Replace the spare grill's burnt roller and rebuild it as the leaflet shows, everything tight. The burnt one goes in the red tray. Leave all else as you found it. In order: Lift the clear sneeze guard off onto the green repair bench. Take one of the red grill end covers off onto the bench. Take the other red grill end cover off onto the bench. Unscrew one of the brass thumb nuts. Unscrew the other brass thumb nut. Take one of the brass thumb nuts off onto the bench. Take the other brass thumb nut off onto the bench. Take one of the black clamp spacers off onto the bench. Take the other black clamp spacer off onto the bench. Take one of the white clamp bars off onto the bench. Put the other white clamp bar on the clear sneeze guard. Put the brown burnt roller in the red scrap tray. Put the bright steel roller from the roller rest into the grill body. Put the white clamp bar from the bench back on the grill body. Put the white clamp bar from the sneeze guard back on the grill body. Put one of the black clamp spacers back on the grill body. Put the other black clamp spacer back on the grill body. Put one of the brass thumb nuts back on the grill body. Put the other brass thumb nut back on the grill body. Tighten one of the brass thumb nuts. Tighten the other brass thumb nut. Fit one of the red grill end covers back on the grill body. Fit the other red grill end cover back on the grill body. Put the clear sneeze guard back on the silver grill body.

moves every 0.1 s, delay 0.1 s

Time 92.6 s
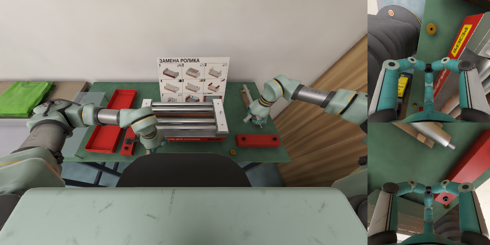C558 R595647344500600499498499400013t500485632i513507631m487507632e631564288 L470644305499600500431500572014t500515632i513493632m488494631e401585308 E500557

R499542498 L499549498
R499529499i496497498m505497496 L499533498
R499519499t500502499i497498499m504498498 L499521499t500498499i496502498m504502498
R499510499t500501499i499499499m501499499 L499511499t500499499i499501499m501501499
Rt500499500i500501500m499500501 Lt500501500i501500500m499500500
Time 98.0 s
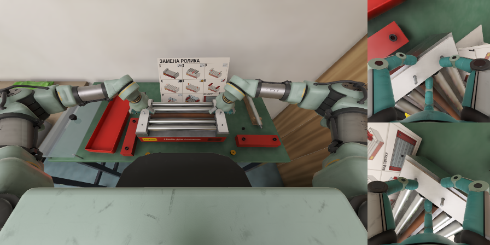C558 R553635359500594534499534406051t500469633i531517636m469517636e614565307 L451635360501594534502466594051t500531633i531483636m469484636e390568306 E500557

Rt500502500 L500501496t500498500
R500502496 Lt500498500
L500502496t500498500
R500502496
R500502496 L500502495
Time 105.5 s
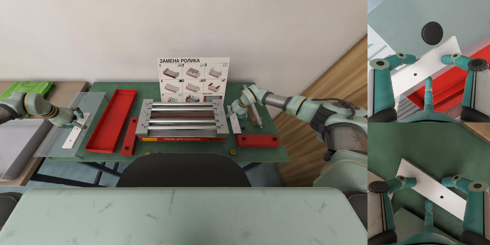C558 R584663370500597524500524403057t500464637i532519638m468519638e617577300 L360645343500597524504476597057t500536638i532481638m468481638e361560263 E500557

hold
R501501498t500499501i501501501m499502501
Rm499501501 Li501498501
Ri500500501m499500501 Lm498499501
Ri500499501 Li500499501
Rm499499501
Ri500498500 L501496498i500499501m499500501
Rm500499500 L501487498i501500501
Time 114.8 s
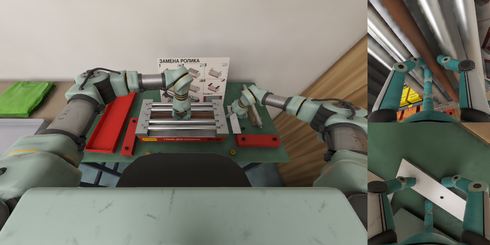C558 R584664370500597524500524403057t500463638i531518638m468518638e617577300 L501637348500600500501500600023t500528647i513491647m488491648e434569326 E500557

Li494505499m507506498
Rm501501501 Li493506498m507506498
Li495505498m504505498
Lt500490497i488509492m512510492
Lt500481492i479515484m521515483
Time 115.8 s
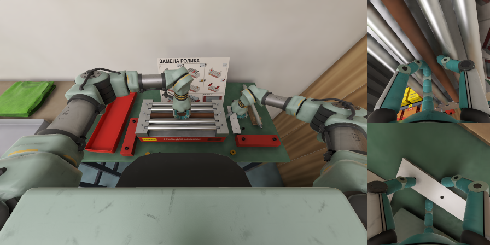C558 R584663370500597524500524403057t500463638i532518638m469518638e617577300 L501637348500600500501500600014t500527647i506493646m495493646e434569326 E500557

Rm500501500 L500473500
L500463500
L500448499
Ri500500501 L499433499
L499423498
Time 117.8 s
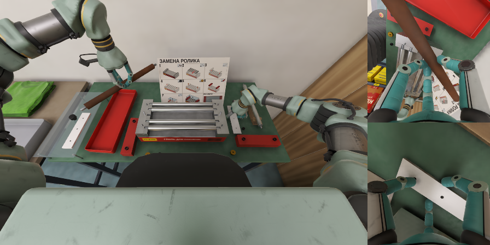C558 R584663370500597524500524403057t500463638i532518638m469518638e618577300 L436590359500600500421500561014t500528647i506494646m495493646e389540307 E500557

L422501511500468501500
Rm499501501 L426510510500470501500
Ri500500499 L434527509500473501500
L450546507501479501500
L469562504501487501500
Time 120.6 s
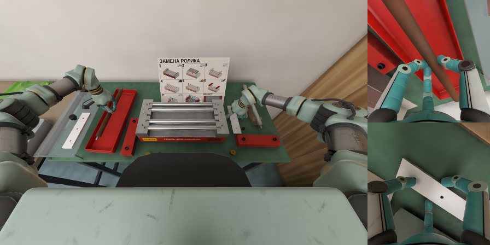C558 R585664370500597524500524403057t500463638i531518638m468518638e618577300 L397647366500600500400500508014t500528647i505494646m495494646e383570298 E500557

L501528499500500500500
L501524499
L501518499
Rm498501501 L501513499t500477490i477517481m524517480
L501507499t500483493i487511488m514512487
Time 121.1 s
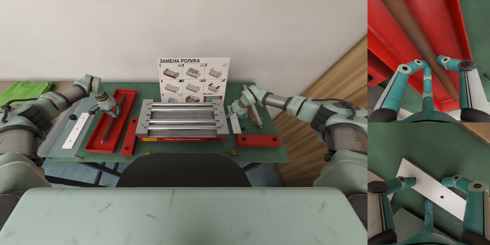C558 R584663370500597524500524403057t500463638i532519638m469518638e618577300 L397658366500600500400500508014t500528647i506494646m495494646e386576299 E500557

Lt500495497i506500497m493500497
Lt500504500i521491500m479491500
Lt500505500i523490501m476490501
Li523490502m476490502
Li510495501m490495501
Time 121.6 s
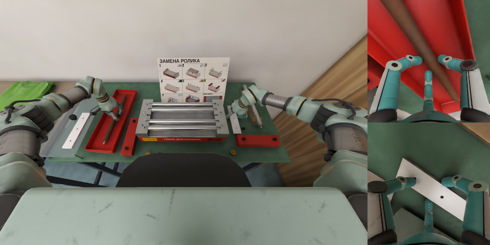C558 R584663370500597524500524403057t500463638i532519638m469518638e618577300 L397659366500600501400500508042t500531646i524486646m476486646e387578299 E500557

Li502499500m498499500
Ri499500500 Lt500499500i498501500m502501500
Lt500499500m502501500
hold
Rm497501501
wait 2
R500487499
R500472499
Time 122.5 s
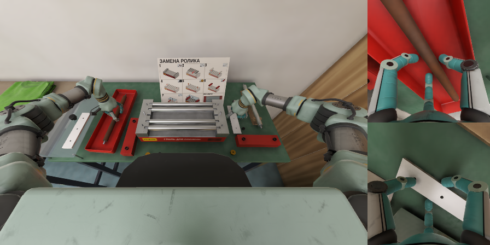C558 R584663370500597524500524403057t500463638i531518638m468518638e618577300 L397659366500600500400500508049t500532647i528484646m471484646e387578299 E500557

R500452499m500501500
R500440499i501500500m502500499
R500432499m502499499
R500430498
R500433498
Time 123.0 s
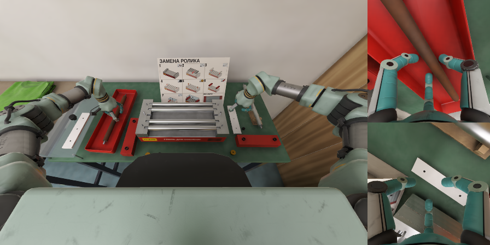C558 R584643370500597525500525403058t500463638i532519638m468519638e622567299 L397659366500600500400500508049t500532647i528484646m471484646e387577299 E500557

R500439499
R500452499
R500465499
R500480498
R500490499
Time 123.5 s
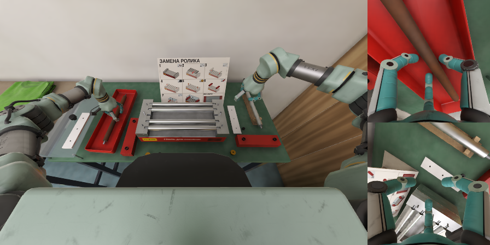C558 R584621370500597525500525403057t500463638i532519638m468518638e625555298 L397659366500600500400500508049t500532647i528484646m471484646e387578299 E500557

hold
hold
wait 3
R500500499
hold
hold
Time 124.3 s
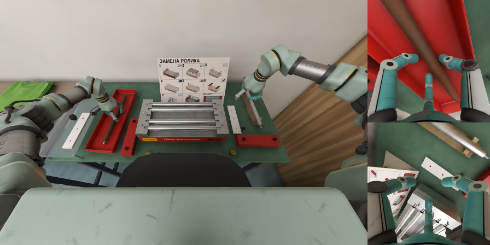C558 R584620370500597524500524403057t500463638i532519638m468518638e625554298 L397659366500600500400500508049t500532647i528484646m471484646e387578299 E500557

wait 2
Rt500494504i505503504m495503504
Rt500480509i517510509m483510509
Rt500465509i526515510m474515510
Rt500464504i532518505m468518505
Ri524514500m476514500
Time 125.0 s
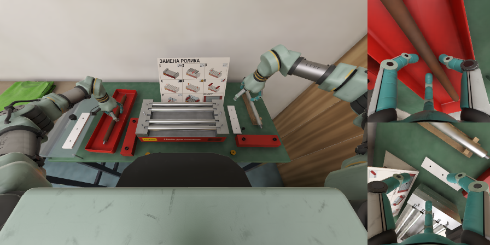C558 R584621370500597524500524403094t500443647i547527647m453527647e625554298 L397659366500600500400500508049t500532647i528484646m471484646e387578299 E500557

Rt500488498
hold
hold
R500497499t500501500i500499500m501500500 L500496498
R500490499t500514500i492495500m508496500 L500484498
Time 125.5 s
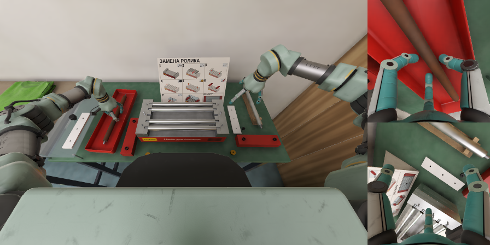C558 R584621370500597524500524403142t500418647i571541647m429541647e625554298 L397659366500600500400500508049t500532647i528484646m471484646e387578299 E500557

R500481499t500513500i490494500m510494500 L500468499
R501469498500501501500t500511499i491495499m509495499 L500449499
R501459498500503501500t500506499i492495499m508495499 L501435499
R504453499499508502500t500505500i491495499m509495499 L500427498
R506451499498515503500t500505500i490494500m510494500 L501424498
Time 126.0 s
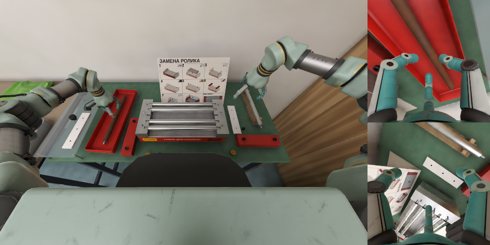C558 R584612370500597524499524403119t500433646i559534647m441534647e625550297 L397646366499600501400499508049t500532647i528484646m472484646e383570298 E500557

R510456500496524505500t500505500i489494500m511494500 L500423499
R512464500495531507500t500506500i489494500m511494500 L501423498
R514476501494536508500t500507500i489494500m511494500 L503424493
R516485500493539507500t500508500i489494500m510494500 L507427485
R516492500493541507500t500508500i489494500m510494500 L514437469
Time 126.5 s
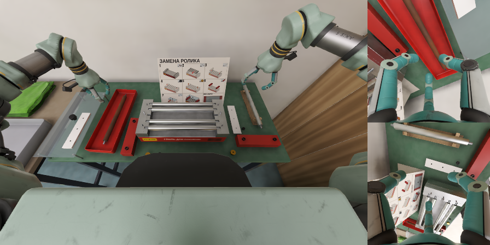C558 R588596370500598519464518408090t500442646i543525646m456525646e625543298 L397614366500600501400499508049t500532647i528484646m472484646e379554297 E500557

R517494500493542506500t500509500i490494500m510494500 L520449455
R517496500493542505500t500508500i496497500m504497500 L525466442
R517496500493542504500t500512500i496497500m504497500 L528480435
R516497500494541503500t500512500m503498500 L530490431
R515497500494539502500t500502500i496498499m504498499 L531494430
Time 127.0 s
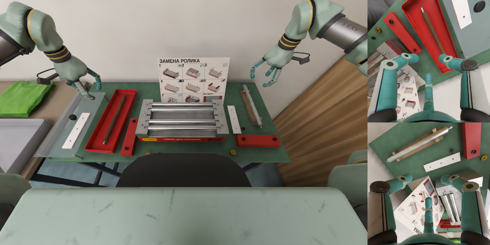C558 R595594370500600509417505444063t500456646i532518647m467519647e623542300 L405594348499600501400499508049t500532647i528484646m472484646e371545286 E500557

R513497500494534501500t500508498i486492496m515492496 L530496433
R511497500495529501500t500502500i498499500m502499500 L527497439
R508497500497521500500t500512498i489494497m510494497 L522498451
R506498499498515500500t500501501i507504502m493504502 L516498464
R504498499499509500500t500499501 L509499478
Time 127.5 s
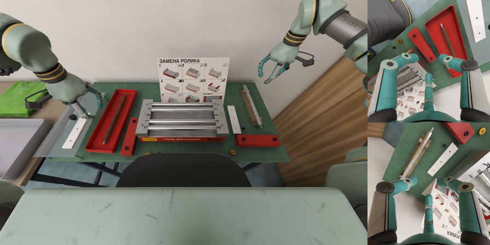C558 R601593371500600501401500489043t500466646i524513645m476514645e620542302 L417592322499600501400499508049t500532647i528484646m472484646e365546275 E500557

Ri508505502
hold
hold
L501499499
hold
R500499498 B503497500
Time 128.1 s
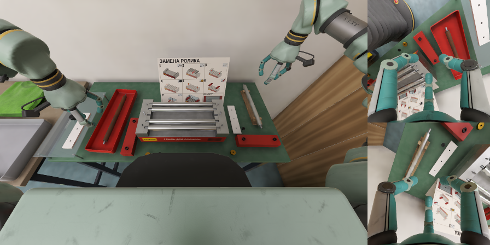C558 R602593371500600500400500497053t500465647i530517646m470517647e620541303 L419592317500600501400499508049t500532647i528484646m472484646e364547274 E500557

B513490499
B524482498
B532476497
B533475497
B527479498
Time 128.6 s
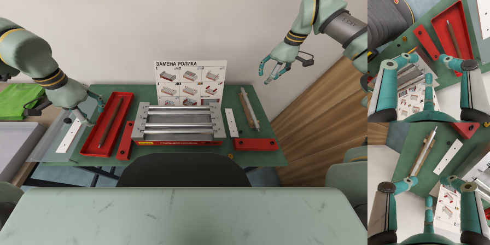C557 R602592372500600500400500497053t500465647i530517646m470517647e621542305 L420593318500600501400500508049t500532647i528484646m472484646e367547277 E500557

B514488499
hold
hold
hold
hold
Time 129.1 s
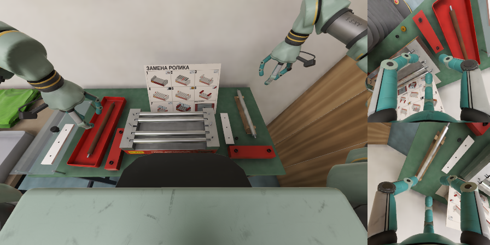C558 R601592369500600500400500497053t500465647i530517646m470517647e620541301 L418592315499600501400499508049t500532647i528484646m472484646e363546271 E500557

hold
R504505506499500500500
hold
hold
R499495494
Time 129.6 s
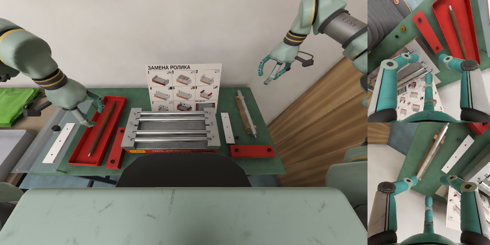C558 R601594371500600499400500497053t500465647i530517646m470517647e619541302 L419593317499600500400499508049t500532647i528484646m472484646e364546273 E500557

hold
hold
hold
R501515501
R502532500
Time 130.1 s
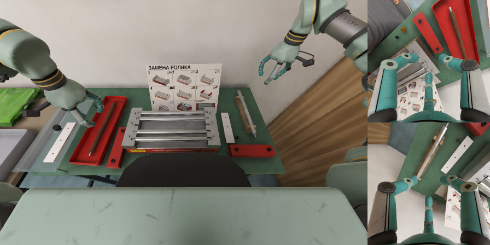C558 R602593371500600500400500497053t500465647i530517646m470517647e620541303 L419592317500600501400500508049t500532647i528484646m472484646e365547274 E500557

R502552499
R502565500 L500498497
R502573501500499500500
R502577502
R502574502
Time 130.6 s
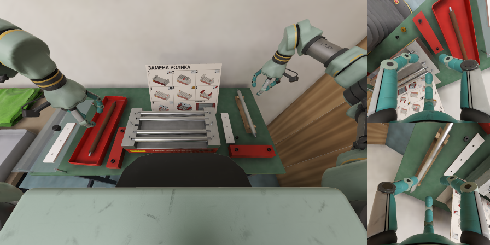C558 R602614372500600499400500497053t500465647i530517646m470517647e620553303 L419592317500600501400500508049t500532647i528484646m472484646e364547274 E500557

R502568502
R501554501
R501539500
R500521499
R500509498
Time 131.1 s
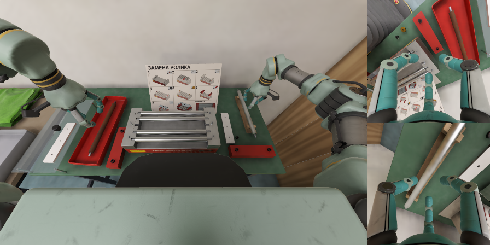C558 R603640373500600499400500496053t500465647i530517646m470517647e616568304 L419592316500600500400500508049t500532647i528484646m472484646e364546274 E500557

hold
hold
hold
R498510499501501500500
R496521499501502500500
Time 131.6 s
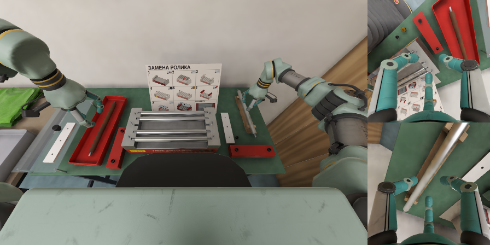C558 R603643373500600500400500496053t500465647i530517646m470517647e615570305 L419592317500600500400500508049t500532647i528484646m472484646e364547274 E500557

R496529498
R497529499
R498524499
R499518498
R500510498
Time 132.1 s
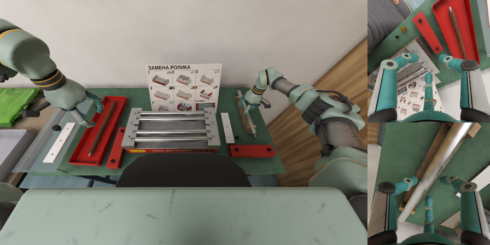C558 R602654373500600500400500498053t500465647i530517646m470517647e612576305 L419592317500600500400500508049t500532647i528484646m472484646e364547274 E500557

hold
hold
Rt500504500i497498500m504498500
Rt500505500i496498500
Rt500505500i496498500m504498500
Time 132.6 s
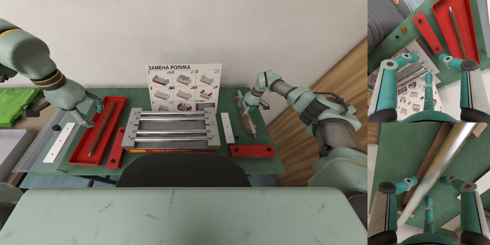C558 R602657373500600500400500498050t500467647i529517646m471516647e612577305 L419592317500600500400500508049t500532647i528484646m472484646e364547274 E500557

Rt500505500i496498500m504498500
Rt500505500i496498500m504498500
Rt500501500i496498500m504497500
Ri496498500m504497500
Ri496497500m504497500
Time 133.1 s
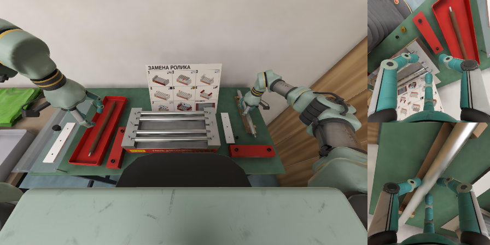C558 R602657373500600500400500498038t500472647i523513646m477513647e612577305 L419592317500600500400500508049t500532647i528484646m472484646e364547274 E500557

Ri496497500m504498500
Ri496497500m504498500
Ri496498500m505498500
Ri496498500m505498500
Ri495497500m505497500
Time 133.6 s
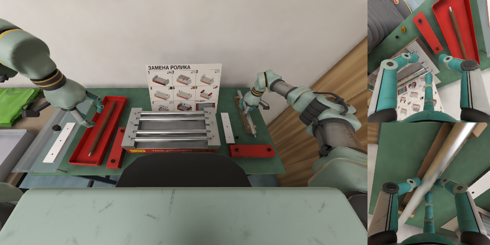C558 R602657373500600500400500498030t500471647i518510647m483510647e612577305 L419592317500600500400500508049t500532647i528484646m472484646e364547274 E500557

Rm500499500
Ri495497500
Ri495496499
Ri494496499
Ri494495499
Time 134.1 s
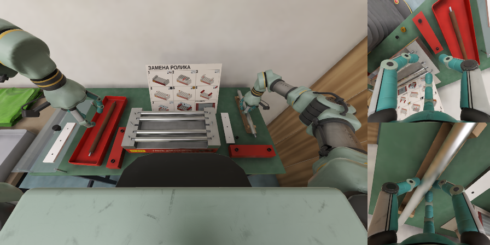C558 R602657373500600500400500498026t500471647i513509648m484510647e612577305 L419592317500600500400500508049t500532647i528484646m472484646e365547274 E500557

Ri494495499
Ri494495499
Ri493494498
Rt500507498i492493495m507496497
Rt500517494i481487486m519489490
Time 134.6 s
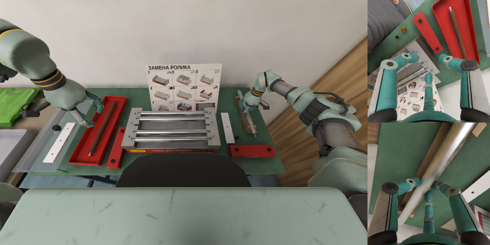C558 R602657373500600500400500498024t500470647i508507649m484509647e612577305 L419592317500600500400500508049t500532647i528484646m472484646e365547274 E500557

Rt500526488i472481475m528484480
Rt500528486i474480474m524484480
Rt500529486i475480477m521485483
Ri476480478
Rt500528487i477480478m520485484
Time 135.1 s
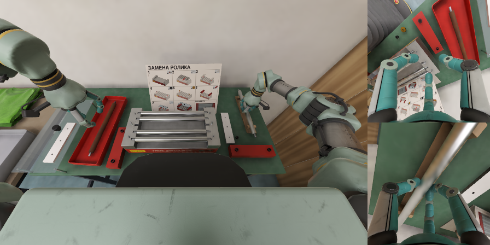C558 R602657373500600500400500498014t500472647i503506645m492506643e612577305 L419592316500600500400500508049t500532647i528484646m472484646e364546274 E500557

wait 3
Rt500528486i478479478m520484484
R500497499
hold
Ri478478478m519484484
R499497499
hold
Ri479477479
hold
R500494498
R500487498t500529486m518484485
R500477498
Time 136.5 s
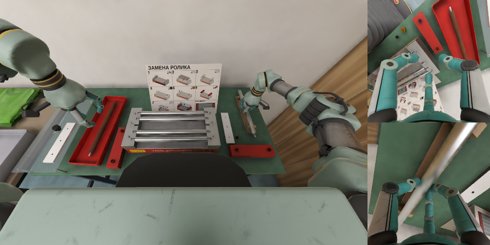C558 R601656373500600500400500498014t500471647i503506645m492506644e612577305 L419592316500600500400500508049t500532647i528484646m472484646e364546274 E500557

R500467498
R500463498t500529485i481477479
R501464499
R500473499
R500483499m517484486
